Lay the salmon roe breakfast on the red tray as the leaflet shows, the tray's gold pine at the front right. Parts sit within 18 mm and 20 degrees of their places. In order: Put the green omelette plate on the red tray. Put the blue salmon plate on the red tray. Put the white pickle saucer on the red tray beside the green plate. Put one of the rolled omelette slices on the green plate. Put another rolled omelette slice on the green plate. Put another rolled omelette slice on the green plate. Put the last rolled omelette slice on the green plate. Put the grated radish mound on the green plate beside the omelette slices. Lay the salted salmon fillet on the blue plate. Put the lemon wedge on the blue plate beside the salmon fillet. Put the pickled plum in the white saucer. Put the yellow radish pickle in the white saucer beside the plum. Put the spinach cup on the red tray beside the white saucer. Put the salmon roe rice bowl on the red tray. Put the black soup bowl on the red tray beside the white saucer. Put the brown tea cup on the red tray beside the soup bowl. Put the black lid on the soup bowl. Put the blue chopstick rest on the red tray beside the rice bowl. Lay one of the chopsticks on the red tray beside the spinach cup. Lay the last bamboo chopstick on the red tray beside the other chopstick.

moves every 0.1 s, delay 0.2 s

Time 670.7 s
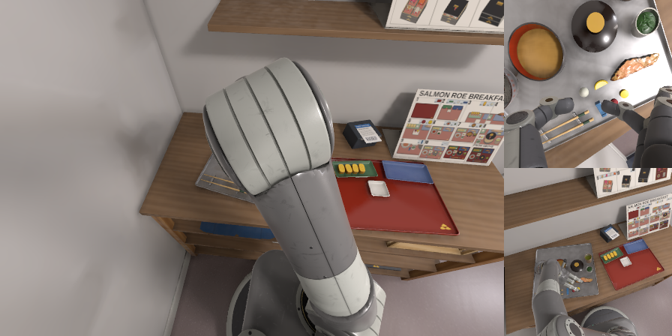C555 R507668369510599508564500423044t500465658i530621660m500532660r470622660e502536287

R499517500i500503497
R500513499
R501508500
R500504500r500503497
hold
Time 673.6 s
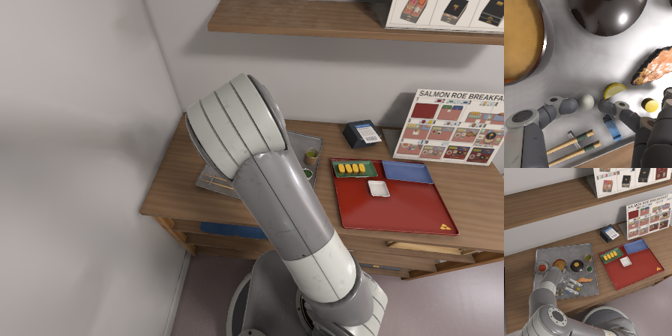C555 R505689369510599508565500424030t500472658i530625656m500525660r470625657e494546298

Rt500504499m500495500
Rt500504499m500495500
Rt500504500m500495500
Rt500499500m500499500
Rt500501499i500497503m500497498r500499501
Rt500502498i500493506m500495497r500494505
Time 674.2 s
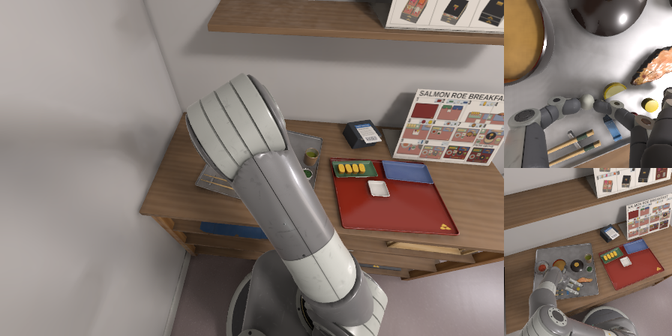C555 R505689369510599508565500424019t500476658i530625656m500518661r470625657e494546298

Ri500493506r500491507
Rt500504498i500492506m500495498r500492507
Ri500492506r500492506
Ri500492506r500492506
Ri500492505
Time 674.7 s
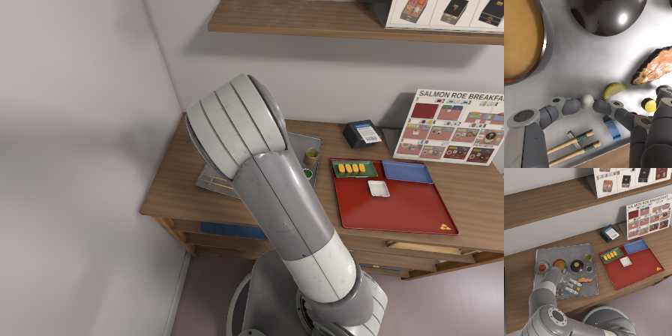C555 R505689369510599508565500424019t500476658i530617663m500518660r470618663e494546298

Rt500503499i500492505r500492506
R499498500i500493504
R499493500i500493504r500493505
R500484500i500494503r500497502
R502473500
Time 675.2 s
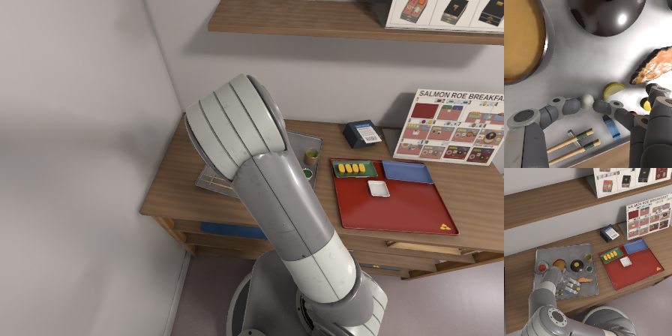C555 R505688368510599507565499424019t500476658i530605671m500518660r470612667e494546297

R509463501500502500500r500499500
R520457502500504500500
R534461503500507500500r500496502
R548471504499511500500r500495503
R557482506499514500500r500494503
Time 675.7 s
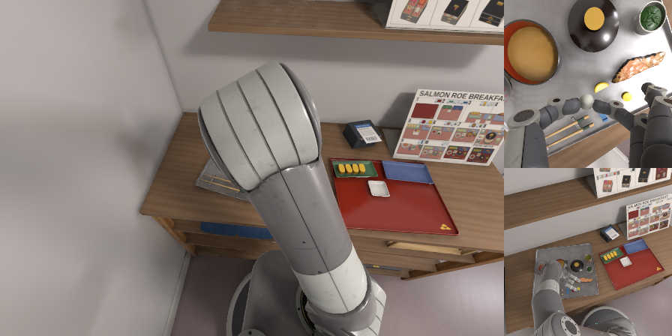C555 R511670369510599508561501421019t500476658i530600673m500518660r470608670e501538289

R560491507500514500500
R561497506500514500500r500496502
R561499505499514499500
R561500506500514499500
R561500507500514499500
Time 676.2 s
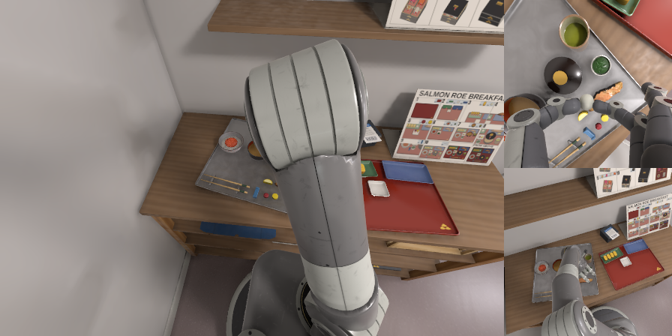C555 R543663372510599505539500408019t500476658i530600673m500518660r470601673e511535292

R561500505500514500500
R562500506500514500500
R561500506500513499500
R561500506501513499500
R560500506501514499500
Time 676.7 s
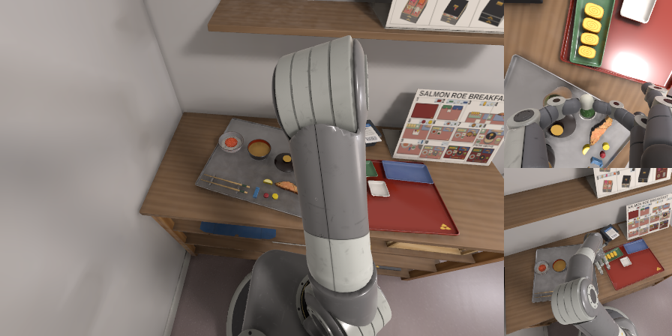C555 R577663375511599501513499401019t500476658i530600673m500518660r470600674e519540306

R561501505500514500500
R561504506500513500500
R560509506501513499500
R552517505501511499500
R540527504501508499500
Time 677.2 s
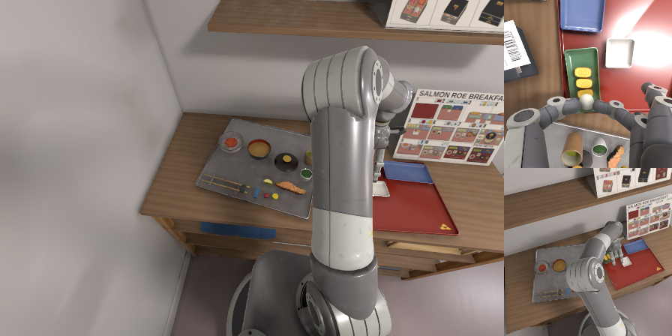C555 R611664378511599497486499401019t500476658i530600673m500518660r470600674e533550322

R526531502501504499500
R510528501
R501519500501500499500
R498510500
R499504500
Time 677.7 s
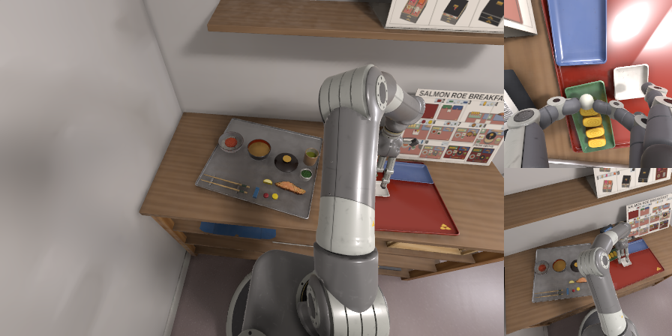C555 R627678379511599496476499403019t500476658i530600673m500518660r470600674e546563333

R500501500
hold
hold
R500502500500497500500
R499505500500494500500
R500508500500494500500
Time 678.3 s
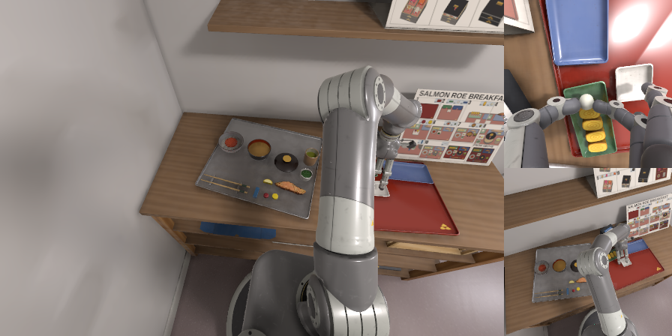C555 R627680379512599497476500403019t500476658i530600673m500518660r470600674e546564334

R500510500500494500500
R499510499
R500508499
R500506500
R500504500
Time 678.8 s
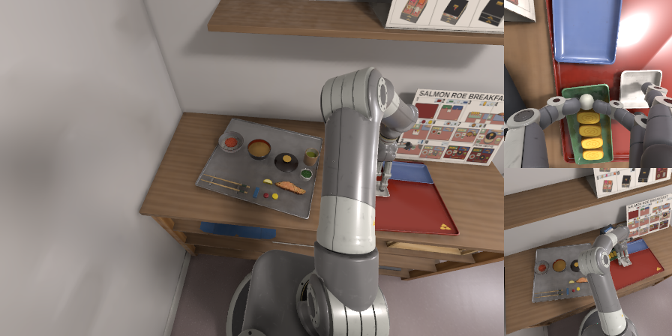C555 R627685379512599498486500401019t500476658i530600673m500518660r470600674e547564335

hold
hold
Rm500497499
Rt500501500m500499500
Rt500499500m500501500
Rt500497500m500502500
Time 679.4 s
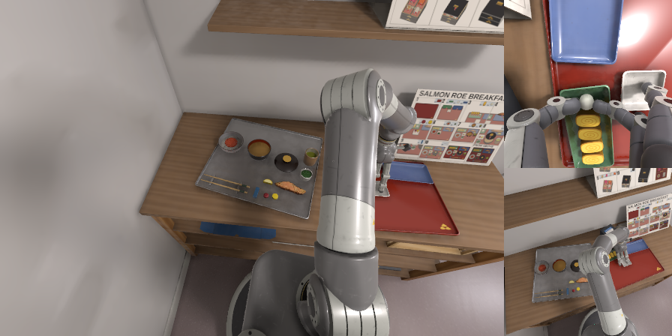C555 R627686379512599498486499401019t500476658i530600673m500518660r470601673e548565335

Rt500496500m500504500
Rt500495500m500505500
Ri500512493m500507500r500513492
Ri500518489r500517490
Rt500499500i500519488m500504500
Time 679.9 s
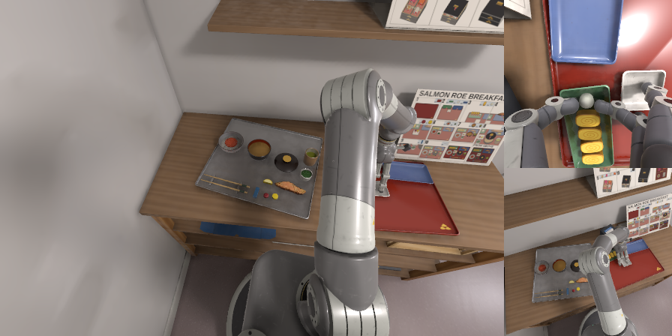C555 R627686379512599497486499401026t500472658i530600673m500521660r470601673e548566335

Ri500513490r500514489
Ri500507494r500508493
Ri500504496
Ri500503498m500501500
Rr500501499
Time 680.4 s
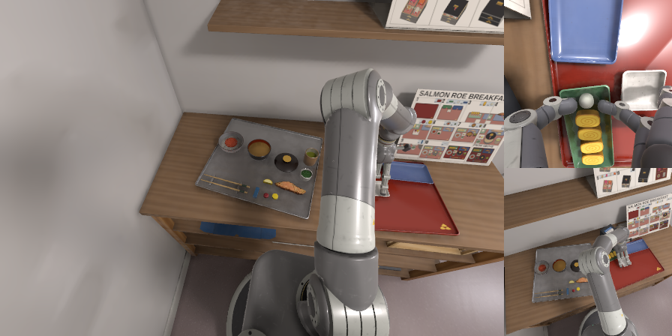C555 R627687379512599498486500401033t500470658i530622660m500526660r470622659e548565335

Ri500501499m500501500r500501499
Rm500501500
hold
R500499500m500501500
R500497500
R500493500e503494496
R500487500m500499500e502491494
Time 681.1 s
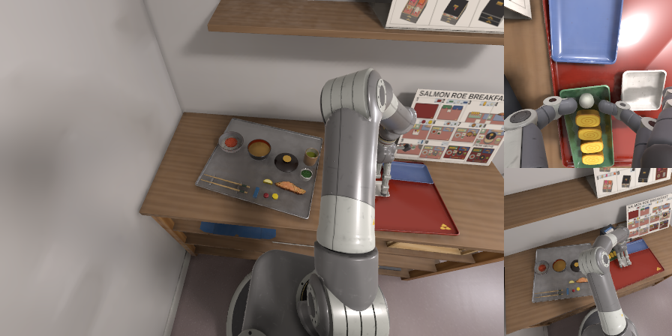C555 R627686379512599498486500401034t500470658i530624657m500528660r470625657e548565335

R500482500e498491494
R500482500e497492495
R500485501e498494495
R501491500e499497497
R500496499
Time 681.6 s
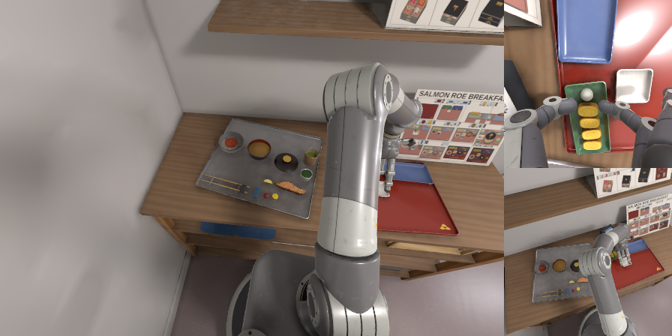C555 R627678379512599498486500401033t500470658i530624657m500527660r470625657e548561332

R500498500
hold
hold
hold
Rm500501500
Rt500493507m500508507
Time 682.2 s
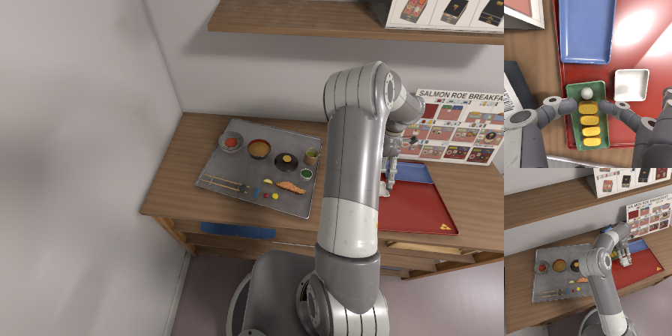C555 R627676379512599498486500401033t500470658i530624657m500527660r470625657e547560331

Rt500475518m500527517
Rt500451520m500549519
Rt500449512m500553510
hold
Rt500481497m500517497
Rt500490497
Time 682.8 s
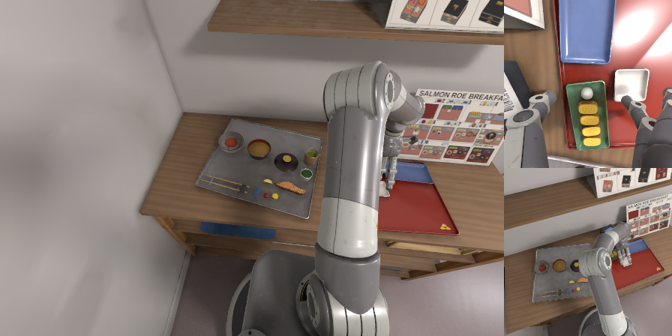C555 R627676379512599498486500401135t500422680i530624657m500581680r470625657e547560331

hold
Rt500501499m500496500
R500498500t500510499m500487500
R500496500t500511499
R498493499t500510499m500489500
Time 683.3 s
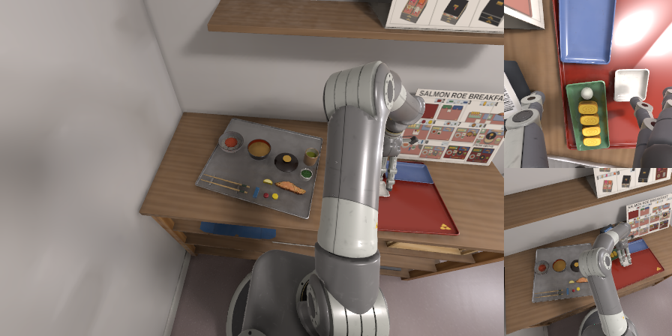C555 R627676379512599498486500401152t500410677i530624657m500587678r470625657e547560331

R495491497t500508500m500488500
R490491495t500507500m500488500
R485493492t500507500m500488500
R480495489500501501500t500507500m500488500
R476498488500502501500t500507500m500488500
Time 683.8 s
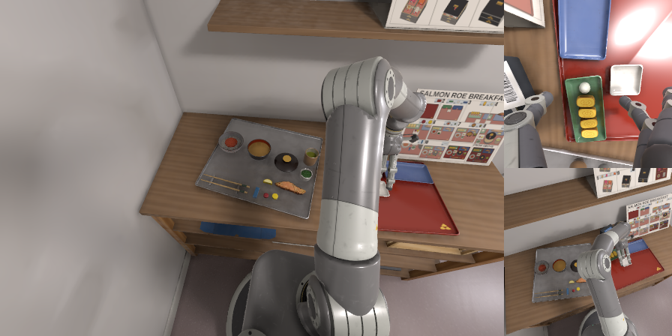C555 R623672378512599498486500401119t500425676i530624657m500567678r470625657e545557329

R473499486500503501500t500508500m500488500
R470500485500504502500t500509499m500488500
R470500484500504502500t500509499m500488500
R469500483499504502500t500510500m500488500
R468500484499504502500t500510500m500495500
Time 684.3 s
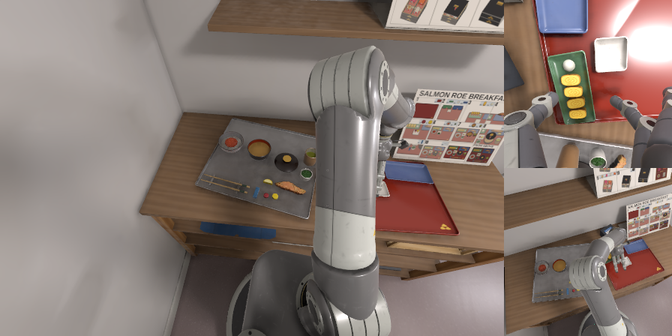C555 R609671370510599499480501402090t500436676i530624657m500549678r470625657e536550322

R468500485500505502500t500510500m500495500
R467500486500505502500t500510500m500497500
R467500488500504501500t500511500m500497500
R466500490500504501500t500512500
R466500491499504502500t500502500i500499501m500495499r500499501
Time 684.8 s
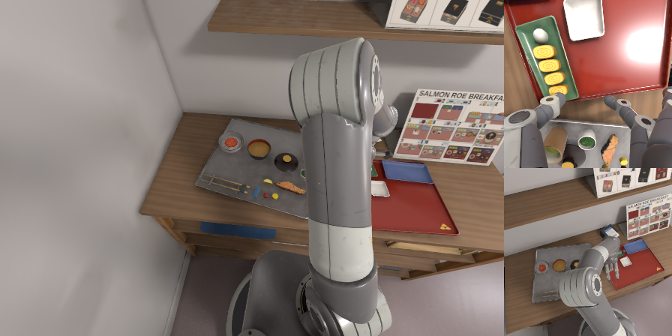C555 R591671362507600499472501404067t500449676i530624657m500539678r470625657e526543313

R466501492499504502500t500503499i500495505m500491498r500494505
R466501493500504502500t500501500i500501500m500499500r500501500
R465500496500504502500t500505500i500499501m500498500r500499501
R464500498500504502500i500502498m500505501r500503497
R464500499500504502500
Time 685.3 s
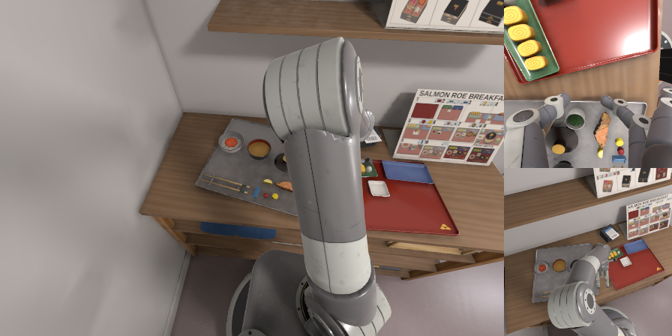C555 R571672357504600499464500407055t500456676i530623658m500534677r470622659e517539304

R465500500501504502500i500504496
R467500501501504502500
R468500501500504501500
R471501501500503501500i500504496
R475501501500502501500
